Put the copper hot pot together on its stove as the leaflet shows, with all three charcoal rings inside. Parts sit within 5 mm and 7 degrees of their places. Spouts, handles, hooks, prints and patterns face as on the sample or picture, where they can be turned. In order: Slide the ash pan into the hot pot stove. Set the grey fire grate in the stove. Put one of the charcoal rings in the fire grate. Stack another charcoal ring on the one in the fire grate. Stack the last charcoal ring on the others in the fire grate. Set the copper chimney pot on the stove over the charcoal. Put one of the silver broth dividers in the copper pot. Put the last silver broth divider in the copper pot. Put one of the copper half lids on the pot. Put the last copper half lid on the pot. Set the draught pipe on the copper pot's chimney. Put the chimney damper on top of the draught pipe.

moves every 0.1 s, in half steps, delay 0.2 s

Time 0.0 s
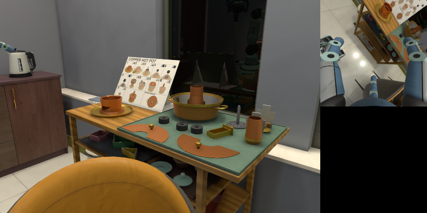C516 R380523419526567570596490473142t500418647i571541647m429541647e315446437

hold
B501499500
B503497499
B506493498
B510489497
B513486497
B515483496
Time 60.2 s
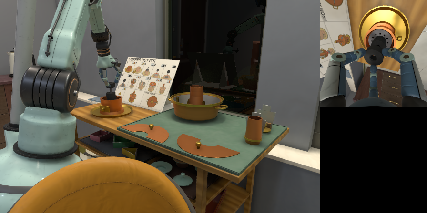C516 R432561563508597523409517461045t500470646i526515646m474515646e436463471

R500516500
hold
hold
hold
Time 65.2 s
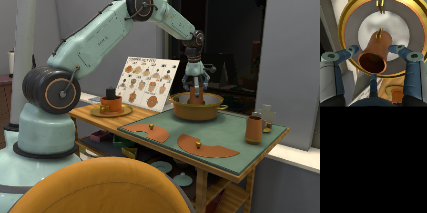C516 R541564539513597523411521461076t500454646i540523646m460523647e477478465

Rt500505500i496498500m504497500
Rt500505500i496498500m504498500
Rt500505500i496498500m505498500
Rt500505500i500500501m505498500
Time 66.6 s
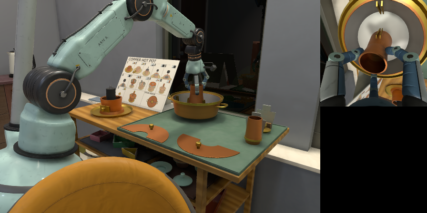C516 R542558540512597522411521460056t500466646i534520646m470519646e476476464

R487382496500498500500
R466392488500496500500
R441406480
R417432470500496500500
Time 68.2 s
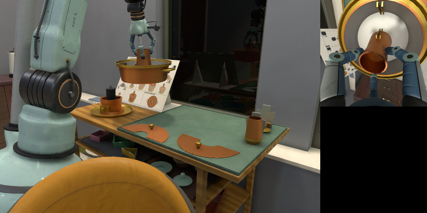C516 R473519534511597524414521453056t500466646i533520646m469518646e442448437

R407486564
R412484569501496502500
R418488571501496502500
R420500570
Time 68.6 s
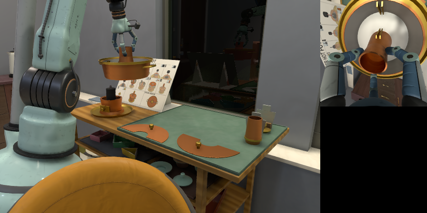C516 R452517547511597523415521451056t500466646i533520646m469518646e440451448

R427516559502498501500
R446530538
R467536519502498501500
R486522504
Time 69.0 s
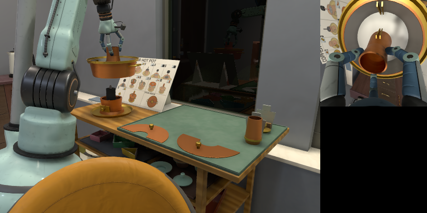C516 R435520561510597524416521449056t500466646i533520646m469518646e435456461

R497504497i472483488m527485488
hold
hold
hold
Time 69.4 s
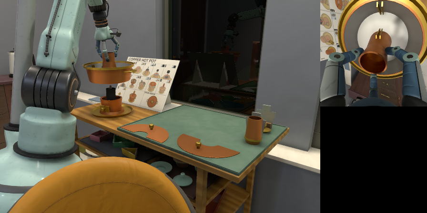C516 R432525563509597524417521449056t500466646i533519646m470518646e435457462

hold
R501490498
hold
hold
hold
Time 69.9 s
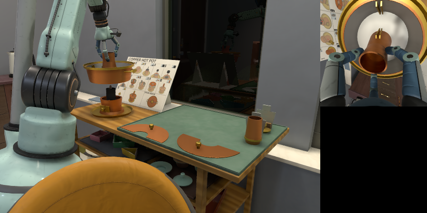C516 R433525563509597524417521449056t500466646i534519646m470519646e435457462

R499500498496500499500
R499510498492502500500i471485487m525483488
R499526498
R499538498
R499544498
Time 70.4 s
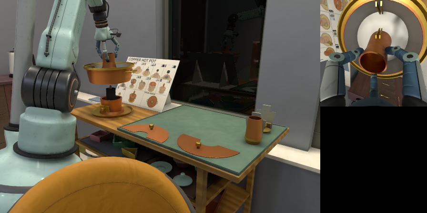C516 R432528563510597521416519449056t500466646i533519646m470518646e434458464

R499546498
R499546498
R501544496
R501532496
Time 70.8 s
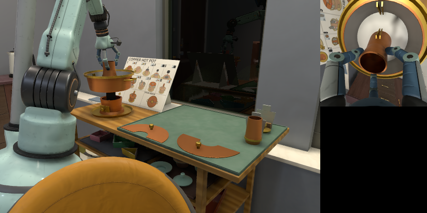C516 R432539563510597520416519449056t500466646i533520646m469518646e435460466

R501520498
R499512498
R499510498m527485488
R499504498
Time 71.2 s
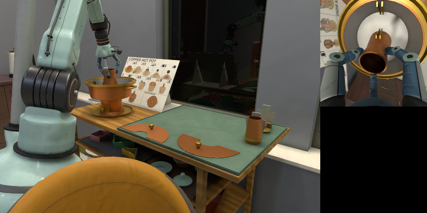C516 R432547563510597521416519449056t500466646i533520646m469518646e435461468

hold
hold
hold
R501494498
hold
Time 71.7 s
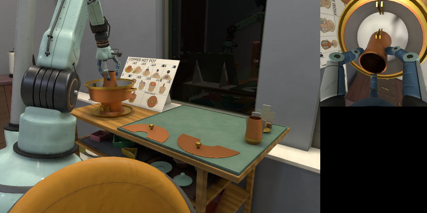C516 R432549563510597521416519449056t500466646i533520646m469518646e435461468

R501496498
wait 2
R501502498t500515495i478488492m520488492
Rt500505499i492496498m507496498
Rt500499500i501501500m499501500
R500500500t500497500i503502500m498502500
Rt500495500i504502500m496502500
R498496499t500491500i507504500m493504500
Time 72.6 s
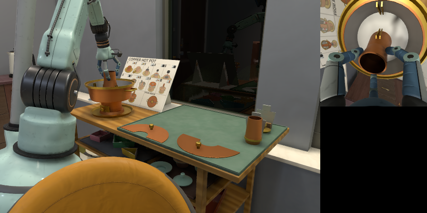C516 R433549563510597521416519449061t500463646i535521646m467519646e435461468

R500478500i505502500m494503500
R500458500i502501500m496502500
R504436499
R514422496501504498500i499499500
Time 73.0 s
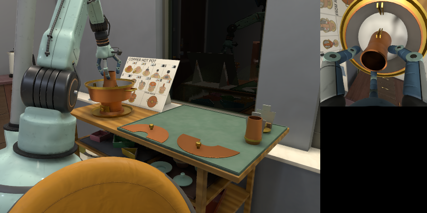C516 R432544563510597521416519449075t500455646i540523646m461523646e435460467

R540430485502508499500
R566448474507510498500
R586482466511510497500
R597506463518510497500
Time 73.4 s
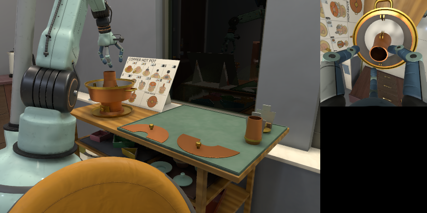C516 R441530560512597523414521454075t500455646i539523646m461523646e437456460

R598518461521512498500
R598518461522512496500
R598518461523510494500
R596518460521510494500
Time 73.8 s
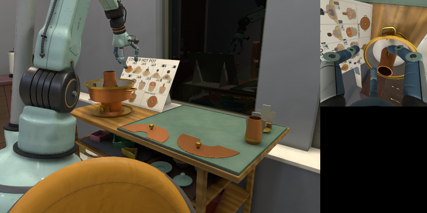C516 R462532552516592536411529465074t500455646i539523646m461523646e442451447

R595518462519512493500
R597520463515512492500
R597520463511512493500
R600518462506514494500
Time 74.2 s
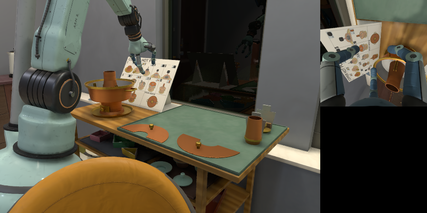C516 R484537544523585547410537477074t500455646i539523646m461523646e444449439

R600518462502514494500
R599520464497514495500
R599520465497514495500
R599520464497514495500
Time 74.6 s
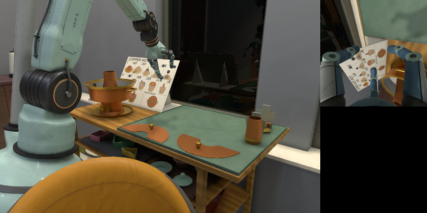C516 R506540536531583547410541487074t500455646i539523646m461523646e448450440

R599518464497514495500
R597518463497514497500
R597518463497514497500
R599518464497514495500
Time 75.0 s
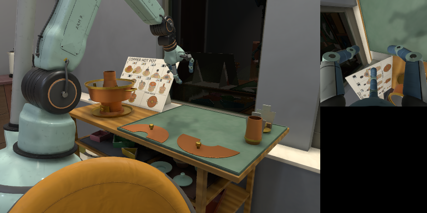C516 R528545528537583542410543495074t500455646i539523646m461523646e455453443

R597518465497512497500
R597518463497512497500
R599520464496514499500
R597520465496514501500
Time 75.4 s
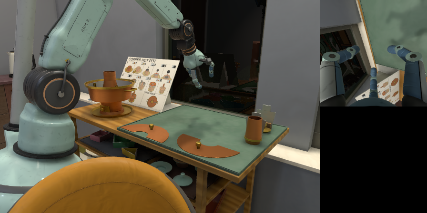C516 R550549520542583536410544503074t500455646i539523646m461523646e464459447

R599520464496514501500
R599518464493512502500
R599518464493512502500
R599518465495514503500
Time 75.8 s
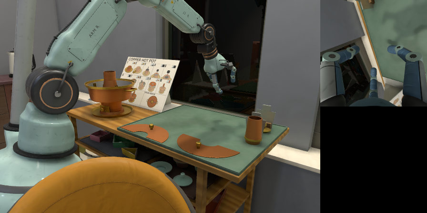C516 R571553512544585528410543509074t500455646i539523646m461523646e477468450

R597518465497514503500
R597520465499512504500
R597520465499512502500
R590518467500510500500
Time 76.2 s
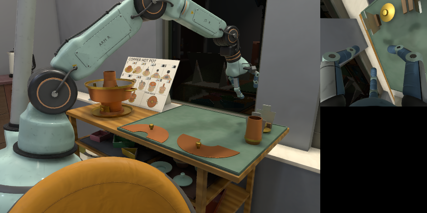C516 R593557504543588522410540517074t500455646i539523646m461523646e492483451

R569522473502508499500
R547528483502506499500
R523518492
R507506498501502498500
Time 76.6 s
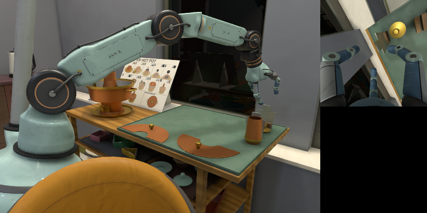C516 R608562498543588520411539523074t500455646i539523646m461523646e502500451

R500498500
hold
hold
hold
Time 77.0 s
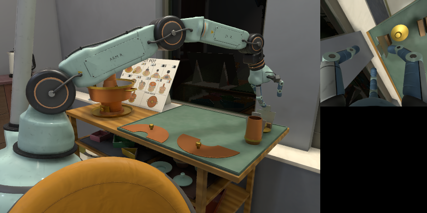C516 R609563498544588520411539524074t500455646i539523646m461523646e503501451

R499498502
hold
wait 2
R502514501t500512500i490494500m510494500
R504528501
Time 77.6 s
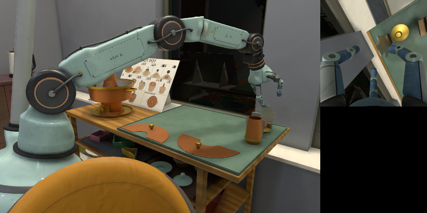C516 R609563498544588520411539524074t500455646i539523646m461523646e503501451

R504534501t500512500i490494500m510494500
R502534501t500512500i490494500m510494500
R500530500t500511500i490494500m510494500
R500524500t500505499i493496498m507496498
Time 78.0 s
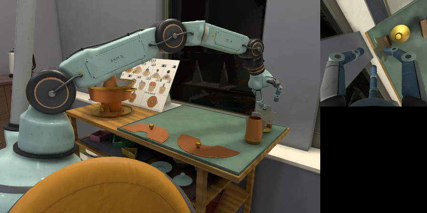C516 R610569499544588520411539524048t500469646i528516646m472516647e504504451

R500514500t500503500i497498500m503498500
Rt500505499i494497498m506496498
Rt500513495i485491493m515491493
Rt500503499i496498499m504498499
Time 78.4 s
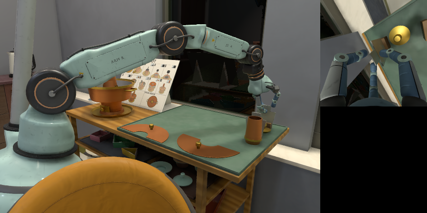C516 R610573499544588520411539524032t500476646i521512646m479512646e504505451

Rt500500502i501501503m499501503
Rt500498504i504502505m497502505
Rt500501502i500500503
Rt500504500i496498500m504498500
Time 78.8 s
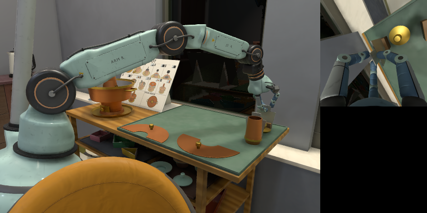C516 R610573499544588520411539524023t500481646i517510646m483510646e504505451

Rt500506500i495497500m505497500
Ri495497500m505497500
Rt500505500i496497500m505497500
Rt500506500i499500500m505497500
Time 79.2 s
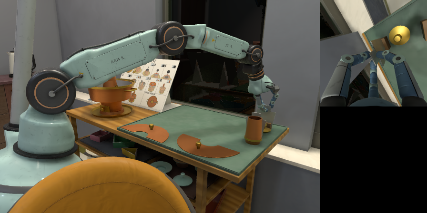C516 R610573499544588520411539524012t500486647i513507647m488507647e504505451

Rm505497499
Rt500506499i500500499m505497499
Rt500503499i497498499m502499499
Rt500506497i491495496m506497497
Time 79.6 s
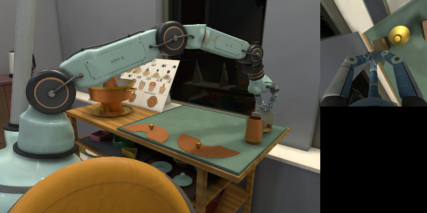C516 R610573498544588520411539524005t500491647i513508647m493504647e504505451

Rt500509495i486492493m510494493
Rt500511493i484490490m513493491
R500498500i485491491
R500482500
R499462502
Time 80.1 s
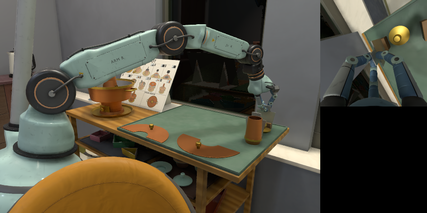C516 R610573498544588520411539524002t500493646i511507647m495503645e504505451

R494448505
R487440509500498500500
R471428514498498501500
R450422518498498501500m511493493
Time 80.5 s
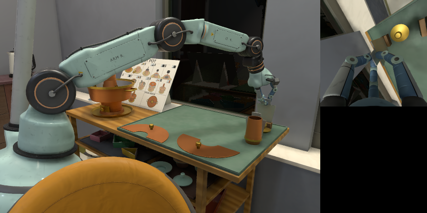C516 R608562499544588520411539523000t500493645i510506646m495503645e502500451

R429428526498498501500
R417442533495496503500
R407460538494496505500
R402472539
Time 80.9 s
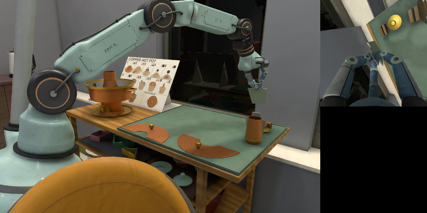C516 R594548505543589518410539520000t500493645i510506646m495503645e492484452

R402476539497498503500
R402478539495496503500
R402478541495496503500
R402476539496496505500
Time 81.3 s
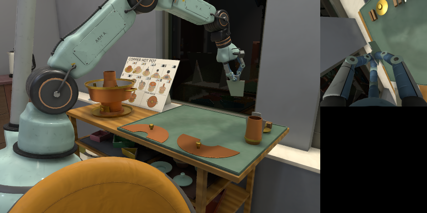C516 R573542513541590517409538517000t500493645i510506646m495503645e478471453

R403478537496498505500
R400478538497498503500
R400478540497496503500
R402478541495496503500
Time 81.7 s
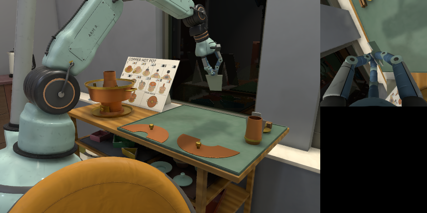C516 R551537521539591515408537514000t500493645i510506646m495503645e466462452

R404480540494496505500
R404478540
R402478539497498503500
R403478537497496503500
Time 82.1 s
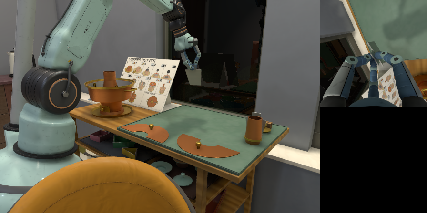C516 R529533530537592513407536511000t500493645i510506646m495503645e458458452

R402480539496496505500
R400478540496496505500
R402478539497496503500
R404478540497496503500
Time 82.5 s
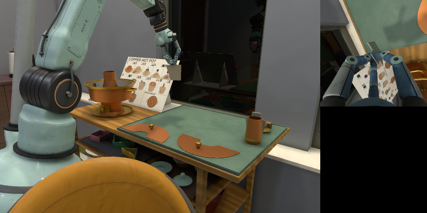C516 R507528538534593511406534508000t500493645i510506646m495503645e451456453

R404480540497498503500
R404480540497498503500
R402478539497496503500
R400478538497496503500
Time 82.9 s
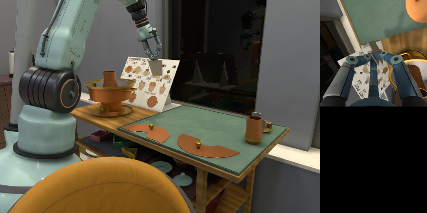C516 R486523546533594510406533505000t500493645i510506646m495503645e446456457

R400480538497496503500
R402480539497498503500
R402480539497498503500
R404480540497496503500
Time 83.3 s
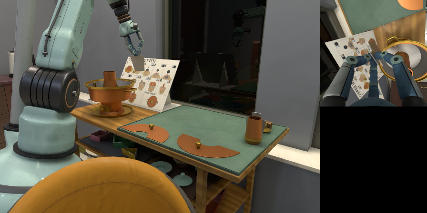C516 R464519555531595508405531502000t500493645i510506646m495503645e440458463

R402478539496496505500
R402480539
R400484540497496503500
R402492539497496503500
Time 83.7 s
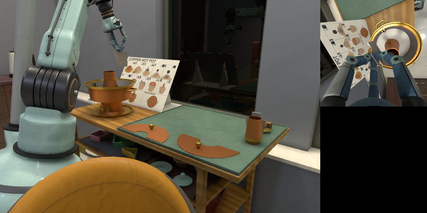C516 R442514563528596506404529499000t500493645i510506646m495503645e431464474

R405514536497496503500
R413538530497496503500
R435564520
R459582512499498504500
